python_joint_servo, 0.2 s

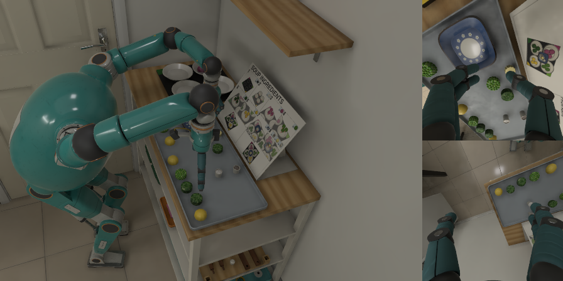R joints 6 141 37 64 -49 110 100, 469 -406 312, 0 0 -100, 0 100 0, 126, tips 0 -75 146, 12 74 147, -12 74 147. L joints 129 53 -80 89 -74 94 56, 537 83 100, 0 0 -100, 99 -16 -1, 47, tips 0 32 145, 12 -31 146, -12 -31 147. Torso joints 354. Base. Camera 406 -1057 1039, 10 71 -69, 100 -7 7
right.servo_j([0.113, 2.459, 0.638, 1.117, -0.852, 1.918, 1.745])
right.gripper.move(0.126)
right.move_thumb(0.000, -0.075, 0.146)
right.move_index(0.012, 0.074, 0.147)
right.move_middle(-0.012, 0.074, 0.147)
left.servo_j([2.260, 0.927, -1.392, 1.554, -1.289, 1.635, 0.970])
left.gripper.move(0.047)
left.move_thumb(0.000, 0.032, 0.145)
left.move_index(0.012, -0.031, 0.146)
left.move_middle(-0.012, -0.031, 0.147)
torso.move(0.354)
base.move(0.000, 0.000, 0.000)

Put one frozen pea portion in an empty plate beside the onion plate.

right.servo_j([0.113, 2.459, 0.638, 1.117, -0.851, 1.919, 1.746])
left.servo_j([2.275, 0.804, -1.393, 1.495, -1.296, 1.617, 1.073])
left.move_thumb(0.000, 0.033, 0.145)
